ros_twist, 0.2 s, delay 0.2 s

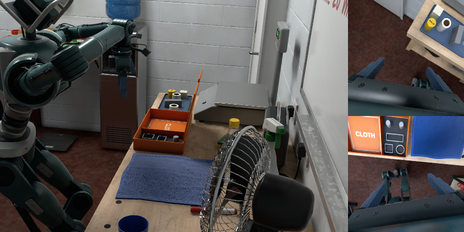R 351 -224 1123, 0 0 -100, 0 -100 0, 110. L 446 401 1019, 34 0 -94, -1 -100 0, 110. Base. Camera 247 -1680 1612, 18 91 -38, 98 -18 4

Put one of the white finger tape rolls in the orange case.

right_twist: {linear: {x: 0.000, y: 0.000, z: 0.000}, angular: {x: 0.00, y: 0.00, z: 0.00}}
right_gripper: {position: 0.110}
left_twist: {linear: {x: 0.000, y: 0.000, z: 0.000}, angular: {x: 0.00, y: 0.00, z: 0.00}}
left_gripper: {position: 0.110}
cmd_vel: {linear: {x: 0.036, y: -0.157}, angular: {z: -0.26}}
